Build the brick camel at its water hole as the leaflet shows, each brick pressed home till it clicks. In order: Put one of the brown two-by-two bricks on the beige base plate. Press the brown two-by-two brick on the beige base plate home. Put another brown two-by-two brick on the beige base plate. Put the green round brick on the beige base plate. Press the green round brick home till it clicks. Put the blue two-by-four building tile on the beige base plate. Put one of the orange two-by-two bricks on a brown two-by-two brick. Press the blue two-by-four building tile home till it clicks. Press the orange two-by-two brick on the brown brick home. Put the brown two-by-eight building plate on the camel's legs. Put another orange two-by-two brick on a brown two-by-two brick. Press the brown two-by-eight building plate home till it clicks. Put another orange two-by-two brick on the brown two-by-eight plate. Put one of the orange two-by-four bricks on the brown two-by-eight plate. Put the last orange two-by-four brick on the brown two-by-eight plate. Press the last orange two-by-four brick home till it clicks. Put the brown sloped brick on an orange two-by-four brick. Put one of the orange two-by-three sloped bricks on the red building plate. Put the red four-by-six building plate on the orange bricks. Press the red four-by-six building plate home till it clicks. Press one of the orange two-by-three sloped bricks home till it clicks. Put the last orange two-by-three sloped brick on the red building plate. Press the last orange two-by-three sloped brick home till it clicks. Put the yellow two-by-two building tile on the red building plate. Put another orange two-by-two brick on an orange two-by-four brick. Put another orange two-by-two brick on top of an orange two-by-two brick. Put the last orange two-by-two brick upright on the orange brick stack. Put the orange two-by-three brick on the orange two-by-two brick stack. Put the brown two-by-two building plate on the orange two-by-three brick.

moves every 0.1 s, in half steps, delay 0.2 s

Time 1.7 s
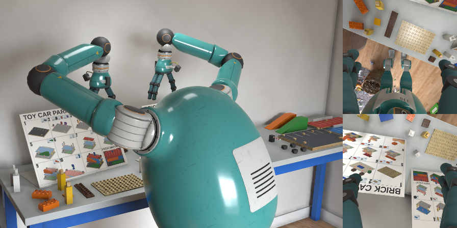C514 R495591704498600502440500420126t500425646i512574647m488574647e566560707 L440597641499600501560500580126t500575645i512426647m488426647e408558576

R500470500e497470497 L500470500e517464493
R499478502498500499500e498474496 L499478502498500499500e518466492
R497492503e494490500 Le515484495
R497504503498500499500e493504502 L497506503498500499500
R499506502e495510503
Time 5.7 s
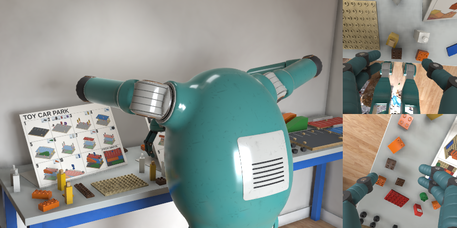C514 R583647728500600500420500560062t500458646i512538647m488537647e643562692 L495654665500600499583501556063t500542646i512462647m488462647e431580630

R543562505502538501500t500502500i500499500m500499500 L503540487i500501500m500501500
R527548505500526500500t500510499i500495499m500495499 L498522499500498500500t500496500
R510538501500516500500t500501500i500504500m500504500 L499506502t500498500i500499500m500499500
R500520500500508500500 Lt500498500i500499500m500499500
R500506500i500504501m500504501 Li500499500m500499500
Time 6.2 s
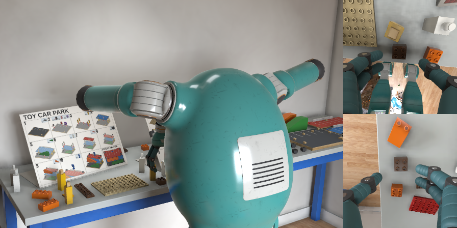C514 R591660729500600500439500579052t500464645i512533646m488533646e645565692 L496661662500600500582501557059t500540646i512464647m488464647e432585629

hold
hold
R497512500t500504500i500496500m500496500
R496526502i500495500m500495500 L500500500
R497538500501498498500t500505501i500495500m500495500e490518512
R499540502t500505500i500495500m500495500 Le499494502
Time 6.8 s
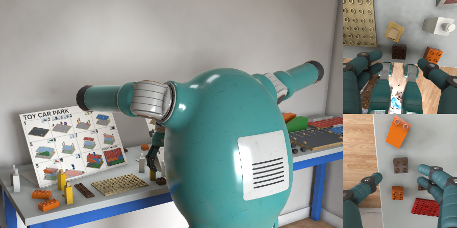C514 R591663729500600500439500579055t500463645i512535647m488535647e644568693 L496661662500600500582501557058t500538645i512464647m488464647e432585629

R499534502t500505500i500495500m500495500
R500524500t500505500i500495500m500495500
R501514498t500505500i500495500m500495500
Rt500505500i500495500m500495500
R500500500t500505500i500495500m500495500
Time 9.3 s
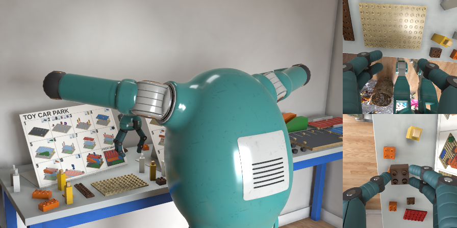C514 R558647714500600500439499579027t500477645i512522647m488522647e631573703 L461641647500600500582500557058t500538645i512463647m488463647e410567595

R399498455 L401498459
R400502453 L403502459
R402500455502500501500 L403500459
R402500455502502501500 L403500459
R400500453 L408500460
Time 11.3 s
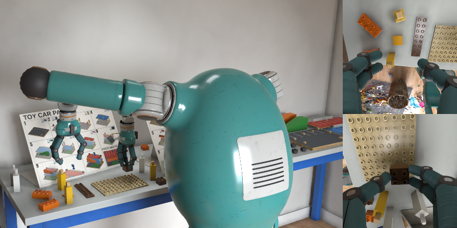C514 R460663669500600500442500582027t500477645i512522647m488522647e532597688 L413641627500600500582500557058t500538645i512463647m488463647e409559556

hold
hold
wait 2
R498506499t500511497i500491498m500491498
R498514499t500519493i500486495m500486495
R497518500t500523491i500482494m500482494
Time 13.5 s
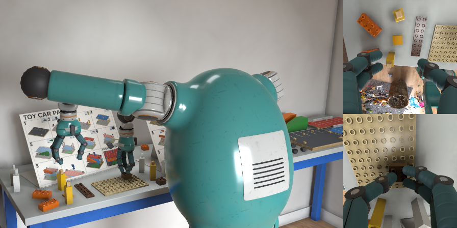C514 R459668670499600500443499582008t500486643i512512644m488512643e532599687 L413641627500600500582500557058t500538645i512463647m488463647e409559556

R503536497503500500500
R503540497
R503544497500500500500
R504546498500500500500
hold
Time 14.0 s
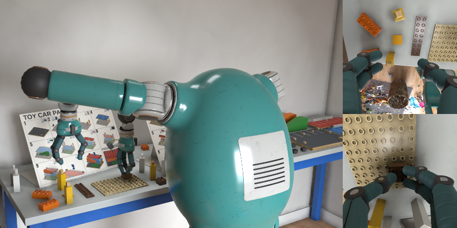C514 R459668670498600502443497582009t500486642i512512644m488512643e532600687 L414641627500600500582500557058t500538645i512463647m488463647e409559556

R496502502 L496502502
hold
hold
hold
hold
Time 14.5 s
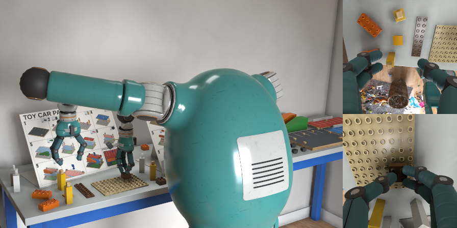C514 R459667670499600502443498582008t500486643i512512644m488512643e532600687 L413642627500600500582500557058t500538645i512463647m488463647e409559556

R500500500
L499504502
hold
hold
hold
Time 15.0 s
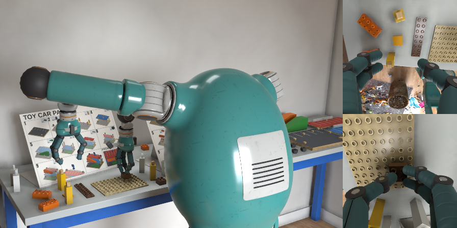C514 R459667670498600502443497582008t500487643i512513645m488512644e532599687 L413641627500600500582500557058t500538645i512463647m488463647e409559556

Rt500509496i500494497m500494498
Rt500494501i500508501m500508502
Rt500479503i500521502m500521503
Rt500478503i500522502m500523502
Rt500480502i500518501m500519501
hold
Rm500504500
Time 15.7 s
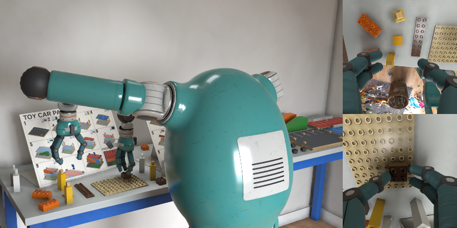C514 R459667670498600502443498582049t500467646i512533647m488533647e532599687 L413642627500600500582500557058t500538645i512463647m488463647e409559556

hold
hold
hold
R500496500
R503490500
R503480500
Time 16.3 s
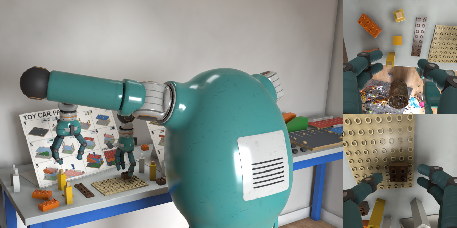C514 R459667670499600502443498582057t500462646i512537646m488537647e532599687 L413642627500600500582500557058t500538645i512463647m488463647e409559556

R503472500498500499500
R504470498497500497500
R504476498
R503486497
hold
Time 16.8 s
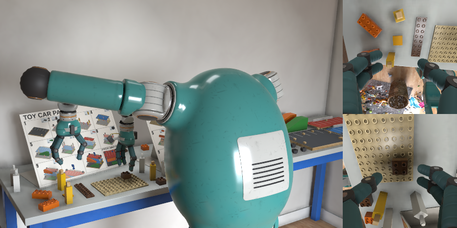C514 R460660669499600501443499582057t500462646i512537646m488537647e532596689 L413642627500600500582500557058t500538645i512463647m488463647e409559556

hold
hold
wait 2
R497512500498502499500t500502500i500498500m500498500
R496524499t500505500i500495500m500495500
R496536499498504499500t500505500
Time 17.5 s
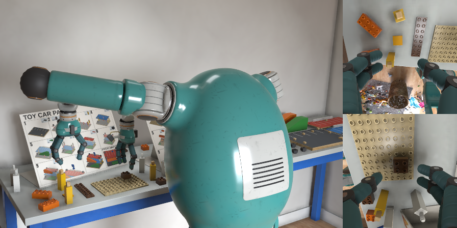C514 R460661669500600500444500583056t500463646i512536646m488536647e532597688 L413642627500600500582500557058t500538645i512463647m488463647e409559556

R496540502500506497500t500505500i500495500m500495500
R497536500t500504500
R498526499t500510498i500493499m500493499
R500514500t500503500i500498500m500498500
Rt500499500m500501500
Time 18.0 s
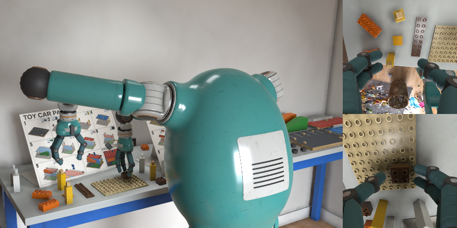C514 R459670669502600500446501584039t500472645i512529646m488529646e531601685 L413642627500600500582500557058t500538645i512463647m488463647e409559556

Ri500502501m500502501
Rm500501500
Rt500504500i500496500m500496500
Ri500494500m500494500
Rt500505500
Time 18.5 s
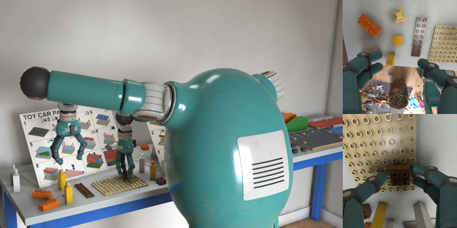C514 R459670669501600500446501584039t500471645i512528647m488528647e531601685 L413642627500600500582500557058t500538645i512463647m488463647e409559556

Rt500505500i500495500m500495500
Rt500505500i500495500m500495500
Rt500505500i500495500m500494500
Rt500501500i500499500m500499500
Rt500509497i500493498m500493498
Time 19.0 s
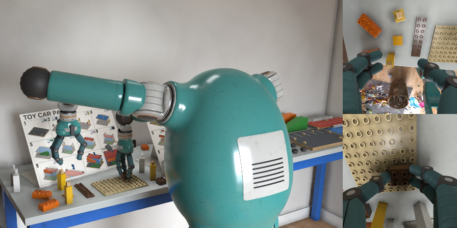C514 R459670669501600500446501584028t500476646i512522647m488522647e531601685 L413642627500600500582500557058t500538645i512463647m488463647e409559556

Rt500517493i500487495m500487495
Rt500523490i500482493m500482493
hold
Rt500522491
hold
hold
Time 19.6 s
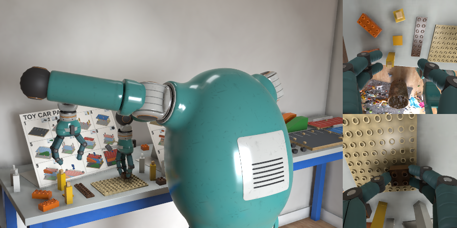C514 R459670669501600500446501584026t500478645i512521646m488521646e531601685 L413642627500600500582500557058t500538645i512463647m488463647e409559556

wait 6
R501496498
R501490498502500501500
R503488500500500503500
R503490500500500503500
R503494500
hold
hold
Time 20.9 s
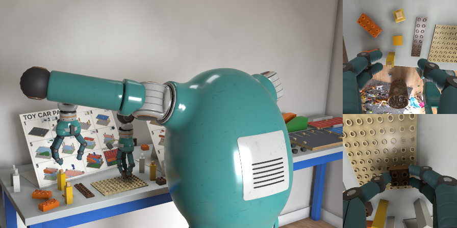C514 R460668669500600500446500584026t500478645i512521646m488521646e532601686 L413642627500600500582500557058t500538645i512463647m488463647e409559556

hold
R499504502500498503500
R499508502
R499510502500498503500
R499510502
R499510502
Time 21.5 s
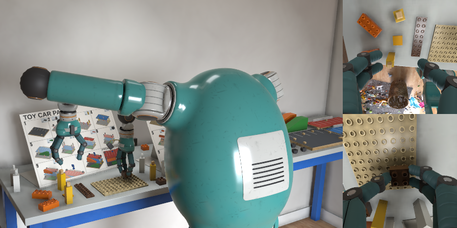C514 R459669669498600500445499584026t500478645i512521646m488521646e533601687 L413642627500600500582500557058t500538645i512463647m488463647e409559556

R498506499
R498502499
R499502502
R502502501
R503502500
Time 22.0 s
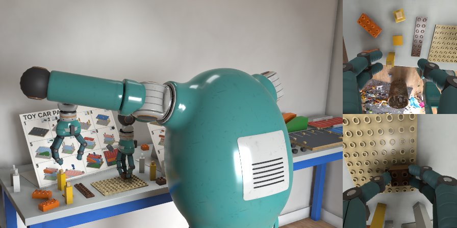C514 R459670669498600500445498583025t500478645i512521646m488521646e533602686 L413642627500600500582500557058t500538645i512463647m488463647e409559556

hold
R501504498
R501506498
R500510500
R500512500500500500500
R503514500502500501500
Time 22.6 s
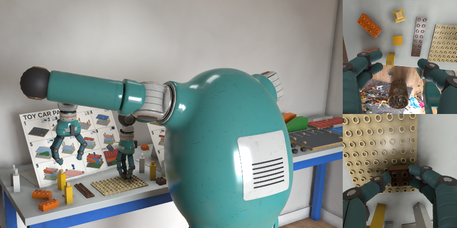C514 R459671669497600501445498583025t500478645i512521646m488521646e533602686 L413642627500600500582500557058t500538645i512463647m488463647e409559556

R503516500
R503516500502500501500
R503520500
R503522500503500500500
R503522500
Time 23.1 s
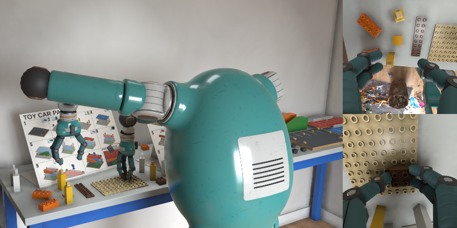C514 R459672669496600502445496583025t500479644i512521646m488522646e534603686 L413642627500600500582500557058t500538645i512463647m488463647e409559556

hold
hold
R502510501497500497500t500511497i500491498m500491498
R499500502494500495500t500500501i500499500m500499500e494492500
R499498502t500499500i500501500m500501500
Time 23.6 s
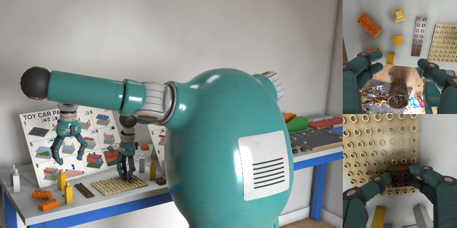C514 R459672669496600502445496583026t500479644i512522646m488522646e533603687 L413642627500600500582500557058t500538645i512463647m488463647e409559557

R500498500t500498499i500503500m500503500
R500484500t500497499i500504500m500504500
R500464500t500492500i500508500m500508500
R500436500t500487501i500512500m500512500
R500414500500498500500 L503502500
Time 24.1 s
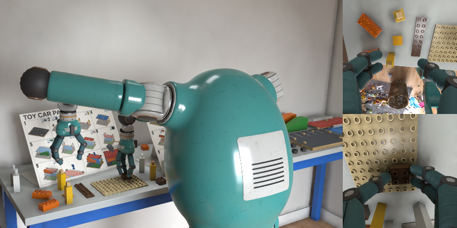C514 R459667669498600500445498583035t500474644i512527646m488527646e533600688 L413642627500600500582500557058t500538645i512463647m488463647e409559556

R502400501500496500500 L516502506
R510398504498494499500t500496500 L535504514
R535408509500494497500e521452534 L557506526
R560426513501494498500e542462547 L576506534
R583454517500494500500 L588506539
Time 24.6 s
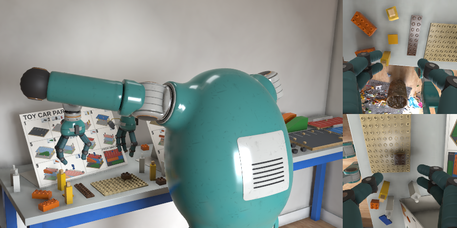C514 R463642670498600500441499581057t500462645i512536646m488537646e535588694 L420642630500600500582500557058t500538645i512463647m488463647e408561560

R599478522498494499500 L594508541
R602494532498494499500 L597508541
R598500542498494499500 L597508541e504524588
R596504551500492497500 L597508541e508522592
R592502556500492497500 L597506544e516524598
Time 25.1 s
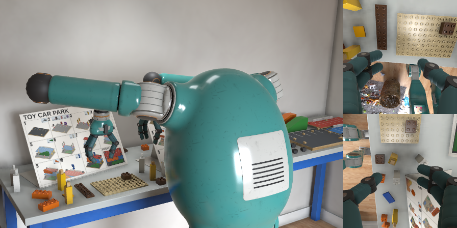C514 R491635679497600500436498577057t500462645i512536646m488537646e557587708 L449644642500600500582500557058t500538645i512463647m488463647e407567580

R589504559498492499500 L597508541e524526600
R585500563498492499500 L597506541
R584500565500492497500 L597504541
R583502566500492497500 L597506541
R583502569500492500500 L597508541
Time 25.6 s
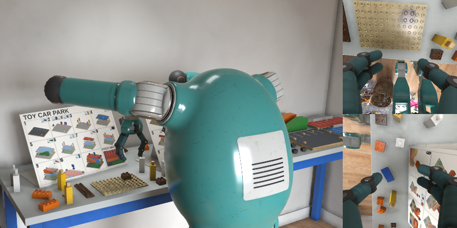C514 R513635694498600500431499572057t500462645i512536646m488537646e585586715 L473646653500600500582500557058t500538645i512463647m488463647e414574608

R582502571500492500500 L591516539
R580500569501492498500e587472488 L573540531
R579500571500492497500 L553560522
R578500572498492499500 L529558512e527532521
R576500574500492500500 L509544505
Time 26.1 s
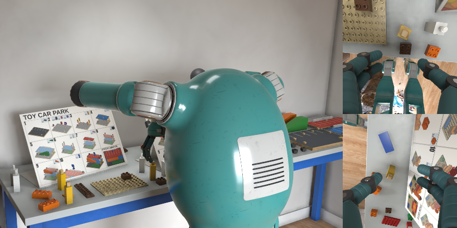C514 R535635714499600500426499567057t500462645i512536646m488537646e611580712 L494654662500600500582501557058t500538645i512463647m488463647e429583628

R578500575501492498500 L502522501
R576502574500492500500
R574500577500492500500
R572502578501492498500
R570500581501492498500
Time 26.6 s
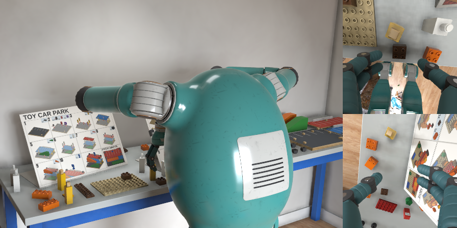C514 R557635735499600499421500561057t500462645i512536646m488537646e626574706 L496660663500600500582500557058t500538645i512463647m488463647e431586629

R566498586501494498500
R559500588500494500500
R554502591500492500500
R543506598503492500500
R533516600503494500500
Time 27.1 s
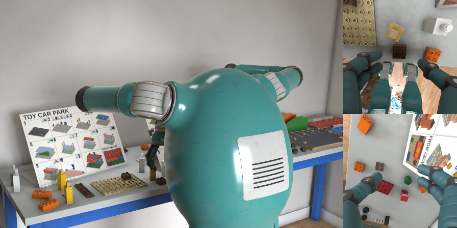C514 R574635759499600499417500555057t500462645i512536646m488537646e627574706 L496660663500600500582500557058t500538645i512463647m488463647e431586629

R525542585501494498500
R519568564501494498500
R508586536503494500500e461536511
R502590513
R499572502501498498500 L500500500
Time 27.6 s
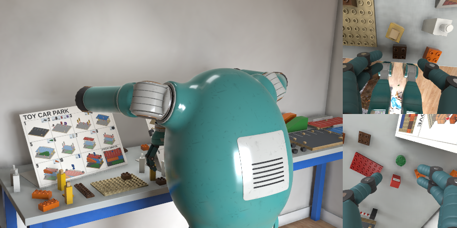C514 R581651778499600499414500550057t500462645i512536646m488537646e613583711 L496660663500600500582500557058t500538645i512463647m488463647e431586629

R498550499501498498500
R498524499
R500508500
hold
hold
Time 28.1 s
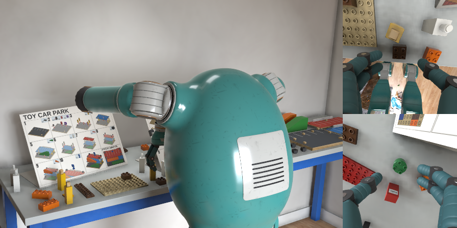C514 R581660778500600500413500549057t500462645i512536646m488537646e610588711 L496660663500600500582500557058t500538645i512463647m488463647e431586629

L500518497t500496500i500504500m500504500
L502536494t500495500i500505500m500505500
L502548494t500495500i500505500m500505500
L500550497t500495500i500505500m500505500
L498544499t500495500i500505500m500505500
L500532500t500495500i500505500m500505500
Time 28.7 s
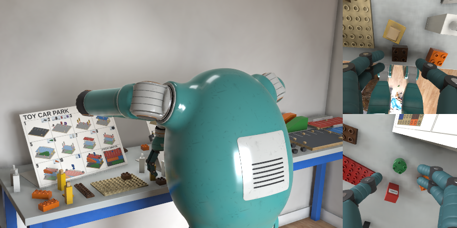C514 R581660778500600500413500550057t500462645i512536646m488537646e610588711 L496668662500600500582500557049t500534645i512468647m488468647e432592628

L500516500t500495500i500506500m500506500
Lt500495500i500506500m500506500
L500500500t500495500i500506500m500506500
Lt500495500i500506500m500506500
Lt500495500i500506500m500506500
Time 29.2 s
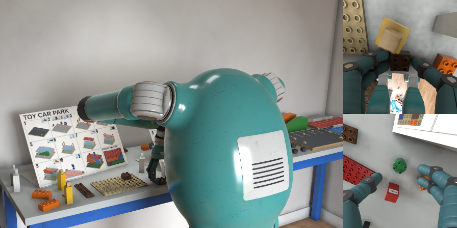C514 R581660778500600500413500550057t500462645i512536646m488537646e610588711 L496674662500600500582500557032t500526645i512477647m488477647e433595628

Lt500499500i500501500m500501500
Lt500496499i500503499m500503499
Lt500494498i500504498m500504498
hold
Lt500493498i500505499m500505499
R500500500500498500500t500504500i500496500m500496500 Li500505499m500505499
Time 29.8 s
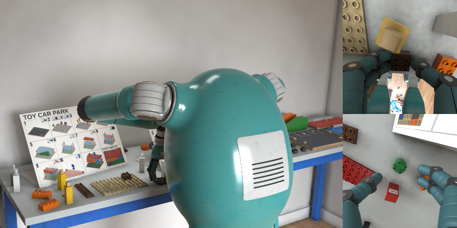C514 R581660778500600500413500550057t500462645i512536646m488537646e610588711 L496674662500600500582500557028t500524646i512479647m488479647e433595628

R500506500500492500500t500505500i500495500m500495500
R500514500500484500500
R502522501500472500500i500498500m500498500
R502528501500464500500t500509498i500493499m500493499
R500534500500470500500t500503500i500498500m500498500
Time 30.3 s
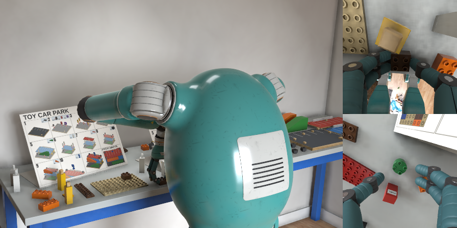C514 R581662778500600500409500541049t500466645i512532646m488533646e609590711 L496674662500600500582500557028t500524646i512479647m488479647e433595628

R500538500501482498500t500508499i500494499m500494499
R500536500501492498500t500497501i500502501m500502501
R500528500
R500514500
hold
